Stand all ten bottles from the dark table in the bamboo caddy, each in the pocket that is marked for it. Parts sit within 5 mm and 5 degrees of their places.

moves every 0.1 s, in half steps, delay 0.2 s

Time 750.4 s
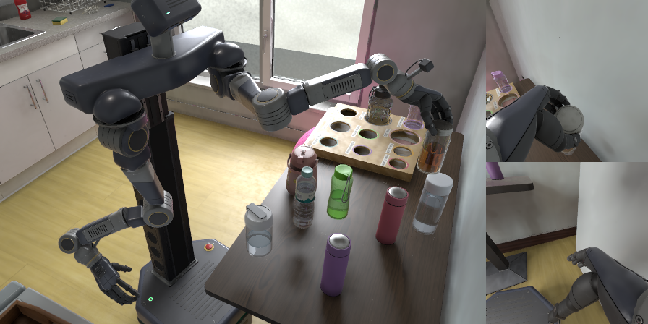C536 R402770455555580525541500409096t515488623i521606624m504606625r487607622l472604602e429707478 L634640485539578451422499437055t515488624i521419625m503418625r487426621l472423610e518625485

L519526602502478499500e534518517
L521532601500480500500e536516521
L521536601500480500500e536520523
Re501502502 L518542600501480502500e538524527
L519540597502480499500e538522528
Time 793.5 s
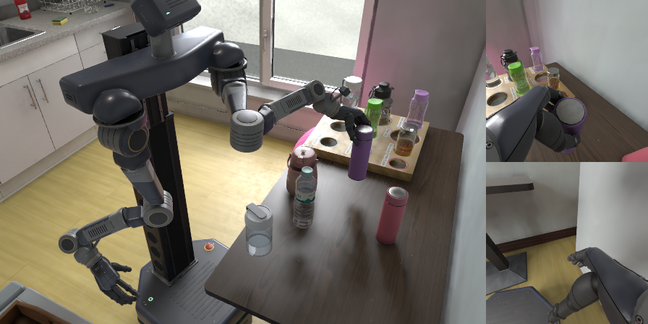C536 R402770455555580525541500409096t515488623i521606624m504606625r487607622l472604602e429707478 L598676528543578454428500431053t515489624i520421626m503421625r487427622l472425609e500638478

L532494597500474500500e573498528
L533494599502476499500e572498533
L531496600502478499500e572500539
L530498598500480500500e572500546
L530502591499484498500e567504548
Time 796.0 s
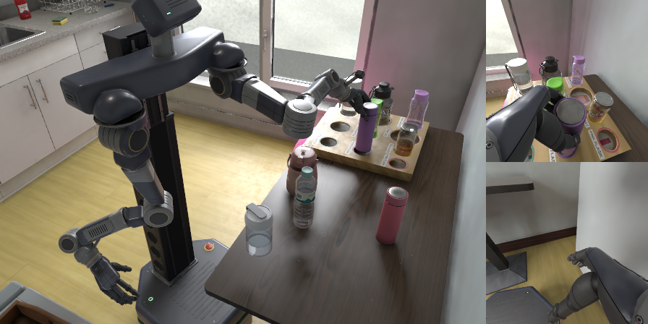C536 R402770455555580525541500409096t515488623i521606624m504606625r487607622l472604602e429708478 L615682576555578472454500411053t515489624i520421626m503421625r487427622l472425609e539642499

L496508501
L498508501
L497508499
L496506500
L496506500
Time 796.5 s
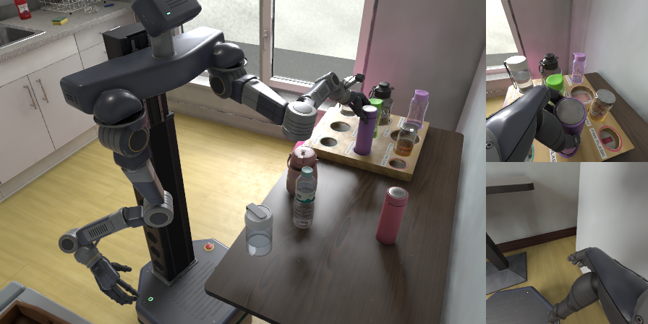C536 R402770455555580525541500409096t515488623i521606624m504606625r487607622l472604602e429708478 L615686576555579472454500411053t515489624i521421626m505421625r486427622l472425609e539644499

L496506501
L498508501
L498508501
L496506501
L496506501
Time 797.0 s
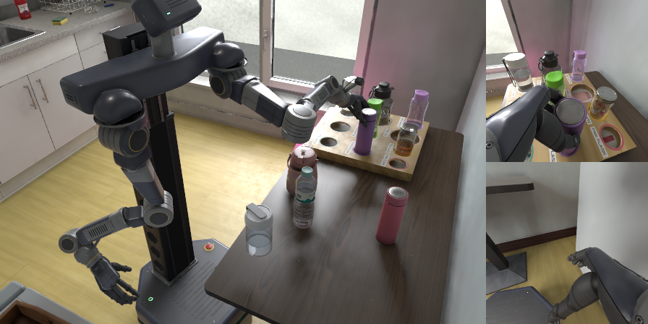C536 R402770455555580525541500409096t515488623i521606624m504606625r487607622l472604602e429708478 L615689576555579472454500411053t515489624i521421626m505421625r486427622l472425609e538646500

L496508501
L497508499
L497506499
L497506499e501498502
L496506501
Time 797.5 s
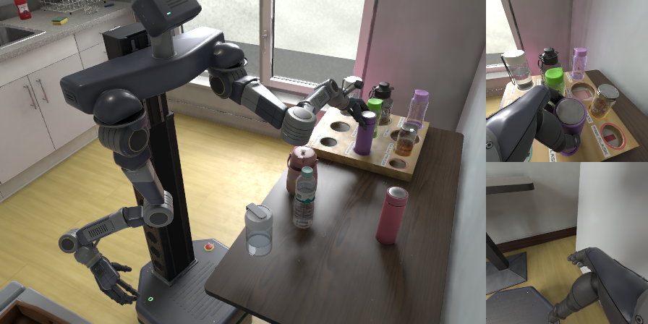C536 R402770455555580525541500409096t515488623i521606624m504606625r487607622l472604602e429708478 L615692576555579472454500411053t515489624i521421626m505421625r486427622l472425609e538648500

L496506501500500500500
hold
hold
L496498501t502479497i500511499m500508499
L496498501t501490499i500505499m500504499r500501500
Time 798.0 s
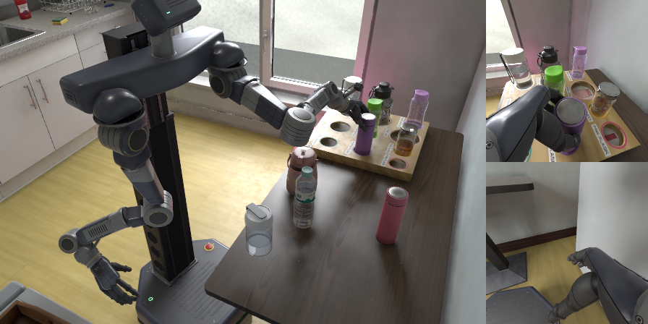C536 R402770455555580525541500409096t515488623i521606624m504606625r487607622l472604602e429707478 L615694576555579472454500411053t515489624i521421626m505421625r486427622l472425609e538649500

L494496502t500501500i500499500m500499500r500499500
L491492503t500502500i500498500m500498500r500498500l500498500
L485482506t500503500i500497500m500497500r500496500l500496500
L478470510t500503500i500496500m500496500r500495500l500495500
L468452516t500508500i500491500m500491500r500485500l500487500
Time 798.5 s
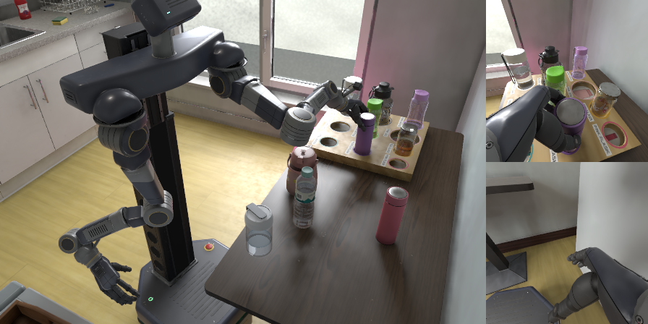C536 R402770455555580525541500409096t515488623i521606624m504606625r487607622l472604602e429707478 L614693577555579472454500411058t516491624i521419626m505419626r486426622l472425609e538649500

L460436519t500510500i500487500m500488500r501482500l500482497
L468430506500502500500i500490500m499490500r501484499e506452500
L486430486498506501500t500502500i500497500m499496500r501493499l500494498e498452488
L511444455498508501500t500502500i500498500m499497500r501496500l500498499e484462480
Re500500500 L534462430499510498500l500499500e469476469
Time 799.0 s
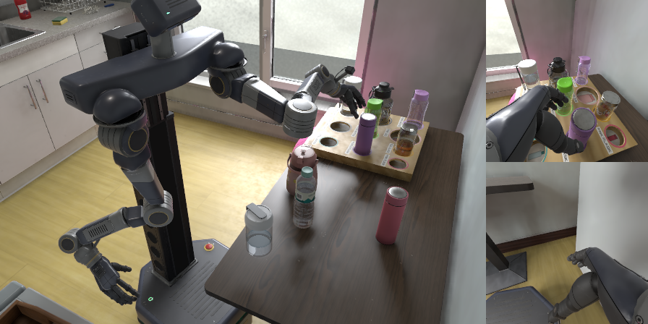C536 R402770455555580525541500409096t515488623i521606624m504606625r487607622l472604602e429708478 L607678579554579471454500411081t515502624i521405626m504406626r487406622l472405607e539641499

L549480414499512498500r500498500l500498499e465490468
L558490408499512498500e465494470
L558502408499510498500e470500477
L558506408499510496500e473502480
L558510408499510498500
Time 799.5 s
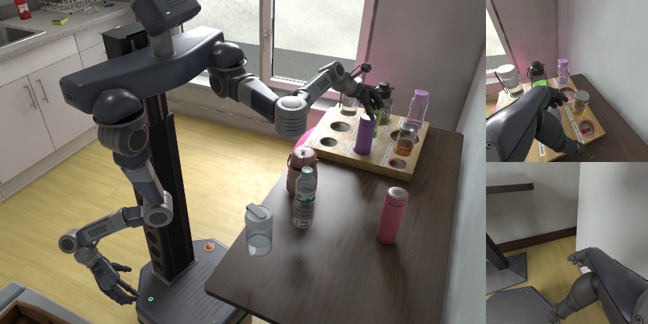C536 R402770455555580525541500409096t515488623i521606624m504606625r487607622l472604602e429707478 L620671556552578465444499417084t515503624i521404626m504404626r487403622l472405607e530635491

L558514408499510498500
L558514410499510498500
L558516410497508499500e500504500
L556514411499506498500
L554514416499506498500
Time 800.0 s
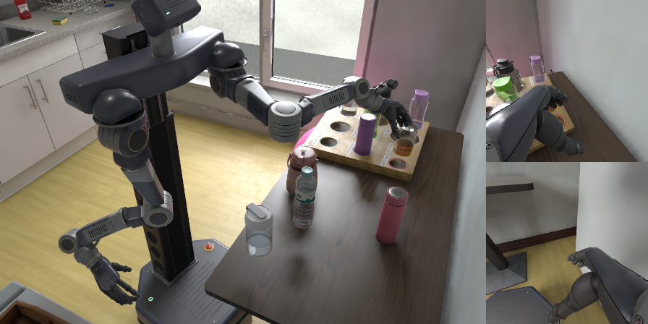C536 R402770455555580525541500409096t515488623i521606624m504606625r487607622l472604602e429707478 L634674532549577460438500422084t515503624i521404626m504404626r487403622l473405607e527638489

L541512433
L528508455499502498500
L513502478500502500500
hold
hold
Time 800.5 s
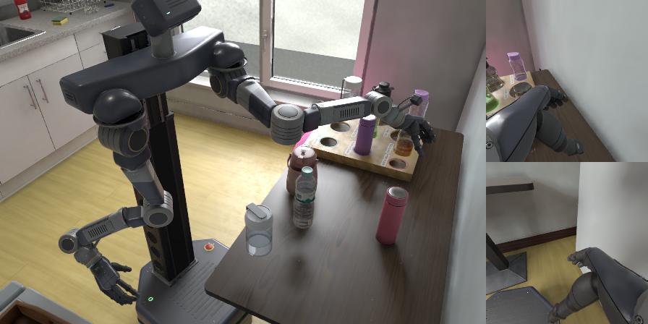C536 R402770455555580525541500409096t515488623i521606624m504606625r487607622l472604602e429707478 L646678514548577458434500424084t515503624i521404626m504404626r487403622l473405607e529641491

L498498501
hold
B499500499
B495503494
B488509485
B479516473
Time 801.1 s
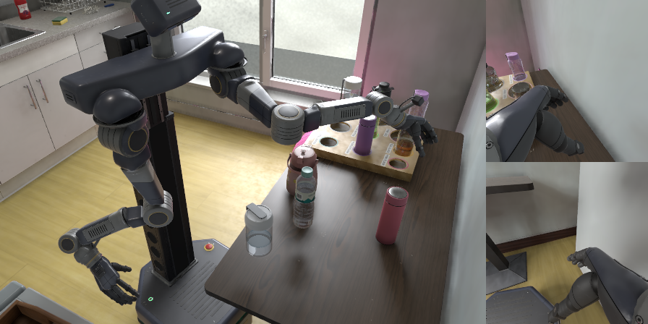C536 R402770455555580525541500409096t515488623i521606624m504606625r487607622l472604602e429707478 L646678513548577458434500425084t515503624i521404626m504404626r487403622l473405607e529641491

B470523463
B463528454
B458533446
B454536440
B450539436
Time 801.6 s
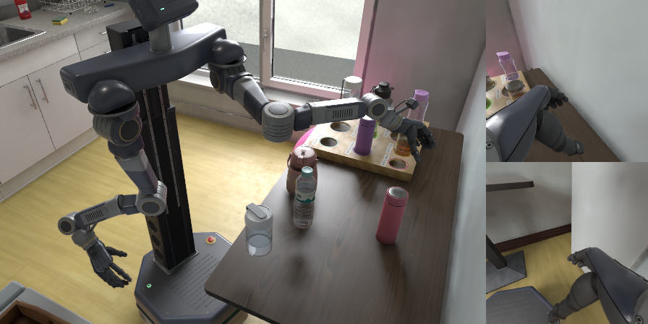C536 R391770475557580519531500405096t515488623i521606624m504606625r487607622l472604602e421708495 L640677506543577453426500432084t515503624i521404626m504404626r487403622l473405607e521641496

B449541434
B449542433
B450540435
B452537438
B456534444
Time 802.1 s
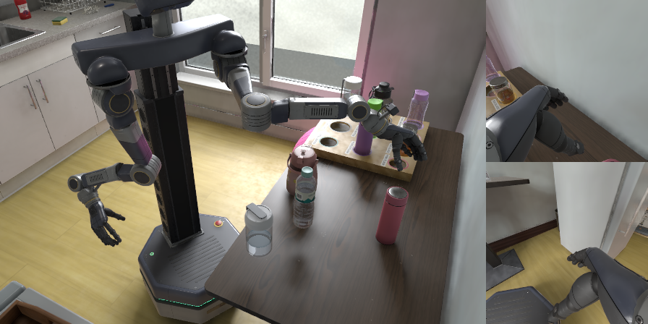C536 R374770527560580502504500400096t515488623i521606624m504606625r487607622l472604602e408707542 L622677490529577443411500455084t515503624i521404626m504404626r487403622l473405607e504641514

B462530451
B469524460
B476518469
B484512479
B492505490
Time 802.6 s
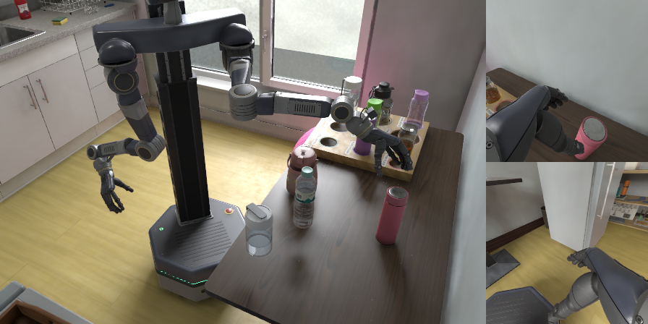C536 R371770563560580492486500401096t515488623i521606624m504606625r487607622l472604602e407707567 L609677483518577439404500471084t515503624i521404626m504404626r487403622l473405607e498641525

hold
hold
hold
L500498504
hold
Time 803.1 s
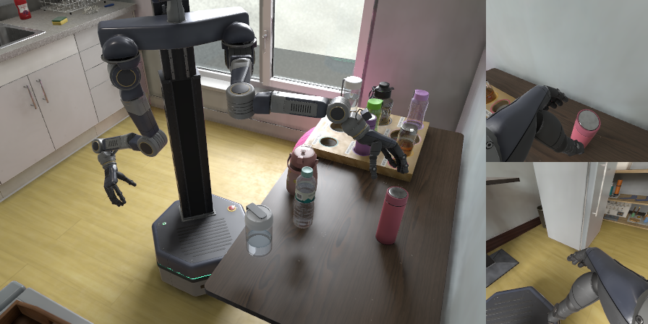C536 R371770570559580490483500402096t515488623i521606624m504606625r487607622l472604602e407707574 L606678481516577438403500475084t515503624i521404626m504404626r487403622l473405607e496641528

hold
hold
hold
L503516490
L507534478
